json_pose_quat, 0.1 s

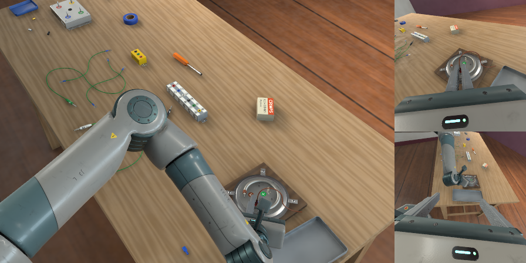R 593 -23 300, 7 76 -64, 100 -6 4, 128. L 688 324 58, 55 65 -53, 76 -65 0, 8. Camera 309 -106 923, 30 60 -74, 89 -46 -1
{"right": {"position": [0.593, -0.023, 0.300], "rotation": [0.277, -0.656, -0.625, -0.319], "gripper": 0.128}, "left": {"position": [0.688, 0.324, 0.058], "rotation": [0.204, -0.794, -0.368, -0.439], "gripper": 0.008}}

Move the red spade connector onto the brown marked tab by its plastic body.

{"right": {"position": [0.591, -0.024, 0.301], "rotation": [0.276, -0.656, -0.626, -0.320]}, "left": {"position": [0.688, 0.324, 0.071], "rotation": [0.208, -0.789, -0.368, -0.446], "gripper": 0.000}}
